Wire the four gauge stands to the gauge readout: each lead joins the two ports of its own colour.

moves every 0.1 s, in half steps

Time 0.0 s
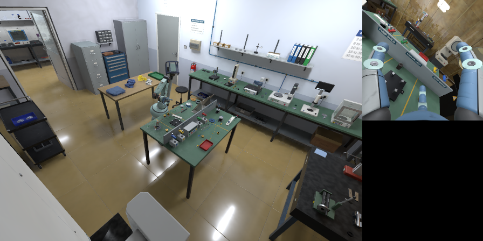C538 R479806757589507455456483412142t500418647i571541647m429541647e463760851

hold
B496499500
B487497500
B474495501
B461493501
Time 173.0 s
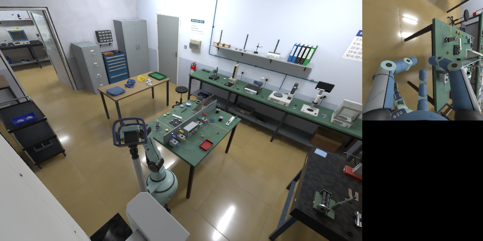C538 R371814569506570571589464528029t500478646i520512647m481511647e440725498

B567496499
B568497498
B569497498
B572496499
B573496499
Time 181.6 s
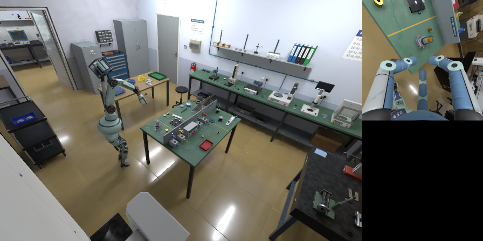C538 R393815749558570460480464409029t500478646i520512647m481511647e300725726

B502502493
hold
hold
hold
hold
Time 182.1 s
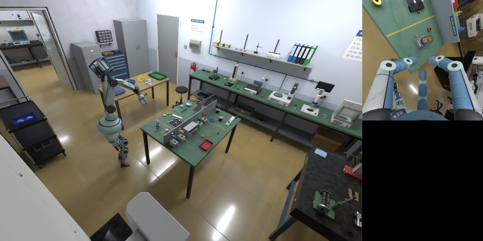C538 R393815748558570459479464409029t500478646i520512647m481511647e300725726

R504514494500508502500
R507528488502518504500
R511542481504526504500
R515548477504532504500
R515554473504536506500
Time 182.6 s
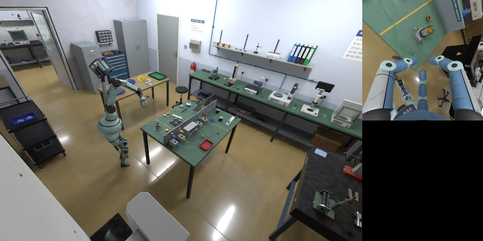C538 R395823744548573451464466413029t500478646i520512647m481511647e308728731

R515554473504536504500
R515552473504536504500
R515554473502536504500
R515554473502536502500
R515554473502536500500
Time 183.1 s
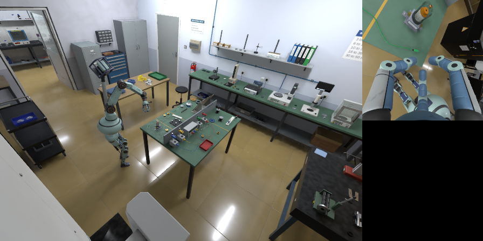C538 R399838737526576441438466429029t500478646i520512647m481511647e324737737

R515552473502536500500
R515552473502536500500
R515552473502536500500
R515552473502536500500
R513554473502536498500
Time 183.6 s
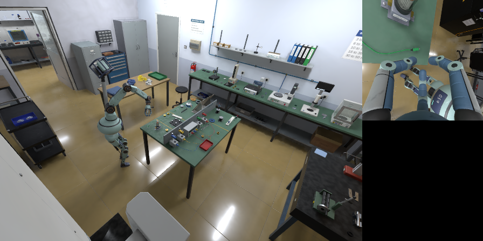C538 R402853729503577437416468457029t500478646i520512647m481511647e338748739

R513556473500536498500
R515558473500534498500
R515562475500534498500
R513570475500532500500
R511570479498528500500
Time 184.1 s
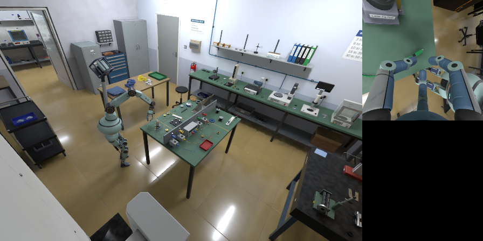C538 R405871722483577439406468486029t500478646i520512647m481511647e353764738

R507558486498522500500
R505540490500514500500
R502520496500506500500
hold
R500500500
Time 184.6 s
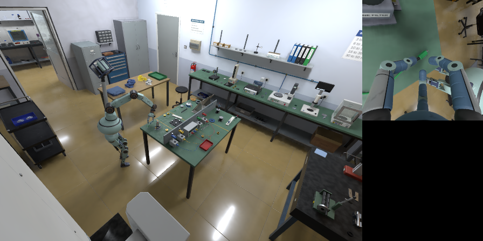C538 R406878720477576440406468495029t500478646i520512647m481511647e358773737

hold
R500500498
R496506490
R491514480
R487522471502498500500
R484526469
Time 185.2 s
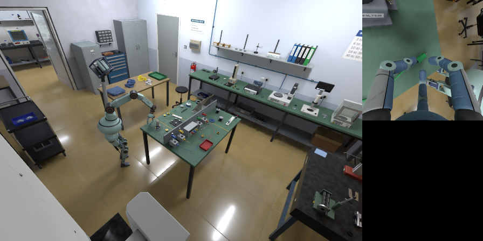C538 R404881716478577440406468494029t500478646i520512647m481511647e359772735

R489524477
R493522484
R496518490
R498516494
R500510496
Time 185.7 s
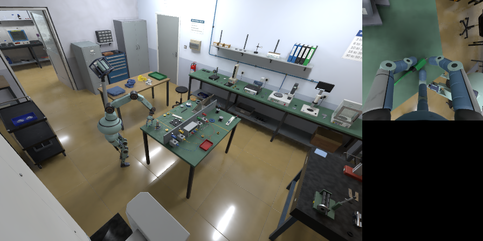C538 R403886712478577440406468494028t500478646i520512647m481511647e360774734

Rt500499501
Rm499500500
hold
Ri499499499m500499500
R498506500t500502500i494496498m505497498
Rt500503499i492495497m507495497
R498506500t500503499
R498506500t500501500i497498499m503498499
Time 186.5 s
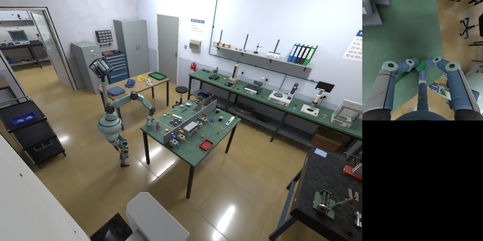C538 R403887712478577440405468494016t500483644i513508644m487508644e360774734

Rt500501500i498498499m503498499
R500504500498500502500
R500504502486500505500t500501500i498499499
R500504504474500509500
R500504506469500514500
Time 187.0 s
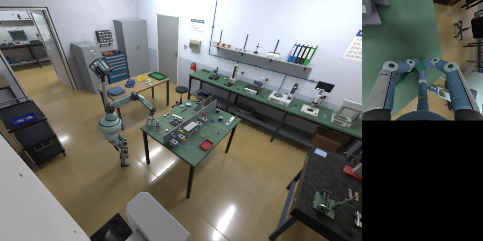C538 R403887712476570433406465497012t500485644i511506643m488508644e362779736

R502502504469500514500m502497499
R500494502480500507500
R498484500492500502500t500501500
R498472498t500500501i501501501m500499500
R500468498i502501502m499500501
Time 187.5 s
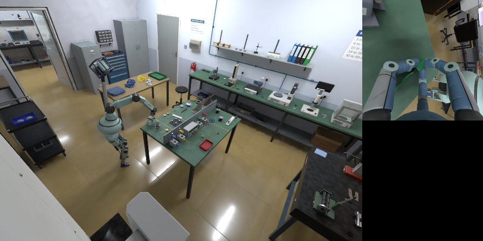C538 R403884712472558423409459503012t500484645i511506643m488507644e363785740

R500472498t500501500m499499501
R500478500i500500501m500499500
R500488500m502498500
Rt500502499
hold
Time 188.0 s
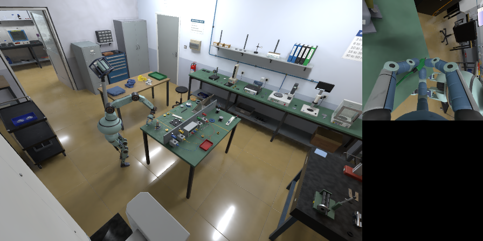C538 R403879712472558423409459503013t500484646i511507645m487507646e362782739

hold
R500484500500496500500t500504499i497498498m505497497
R502464502504494500500t500505499i496497498m506496497
R506438504506490498500i496498498
R510416504508486496500t500505498i497498499m505495497
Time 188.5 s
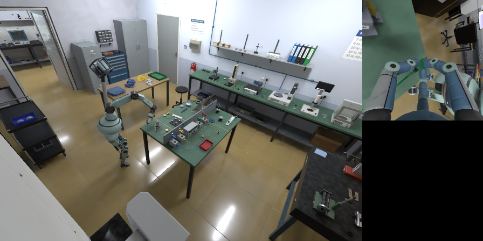C538 R403874712474559424409459499010t500485646i509505644m489508645e359775739

R514404507512480495500t500505498m504494497
R521396511512476493500i498499500
R525396515512474491500
R529396519512472491500
R533398522510470492500
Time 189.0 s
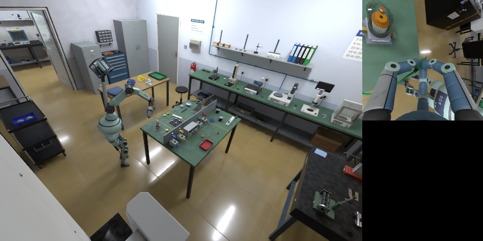C538 R410845715497569428409467473007t500485646i506503643m489508645e344753735

R537398528509468490500t500507497i498499498m506492496
R540406530507466490500t500508496i496498497m507491495
R544408532505464490500t500509496m508491495
R548410534504464490500
R548410536502464490500i499499500m508490494
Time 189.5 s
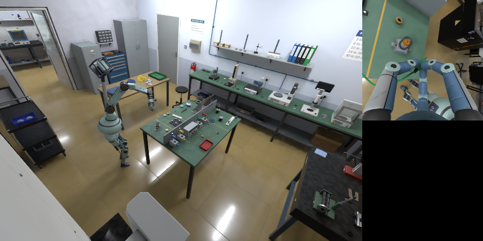C538 R422819724525572436421478443005t500486646i504502641m489507645e331741733

R548410536500462490500
R548410534497462488500
R546410532495464488500t500510495m509489493
R546406532493464488500t500509495i500500501
R544406532491464488500t500510495
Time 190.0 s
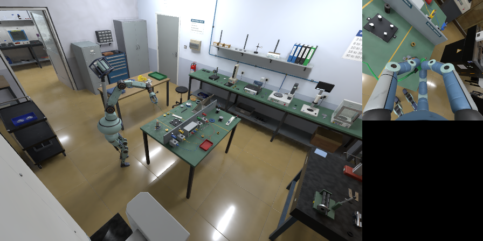C538 R435794733552567447442482420005t500486646i504502642m489507645e324736731

R542406532489466487500m509488493
R538412530487468487500t500511495i497498498m511487492
R537410528485468487500t500512493i495497496m512486490
R535406526485470485500t500511495i497498498m511487492
R531408524483472485500t500512493i496498497m512486490
